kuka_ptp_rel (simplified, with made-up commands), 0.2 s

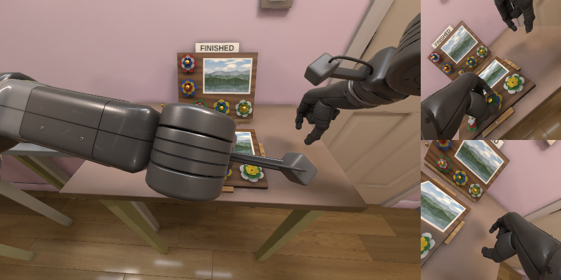R joints 128 54 -80 117 -100 90 -119, 522 -201 938, 0 0 -100, 100 3 0, 23, tips 15 21 125, 15 73 126, 7 44 74, -10 40 66, -22 39 59. L joints 128 22 -86 126 70 -91 94, 450 -12 887, 10 -2 -99, -98 19 -10, 11, tips 15 -28 124, 16 -65 125, 6 -43 70, -10 -41 62, -22 -40 57. Torso joints 105. Base. Head 3 26. Camera 238 4 1171, 73 5 -68, 5 -100 -2

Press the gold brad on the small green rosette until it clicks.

R: GRIP(23.0)
L: PTP_REL {A1 0.05, A2 0.02, A3 0.07, A4 -0.03, A5 0.09, A6 -0.02, A7 -0.06}
L: GRIP(12.9)
L: SET_thumb({thumb_x -0.3, thumb_y 2.8, thumb_z 0.2})
L: SET_index({index_x -1.1, index_y -3.3, index_z 0.4})
L: SET_middle({middle_x 0.0, middle_y 0.0, middle_z 1.0})
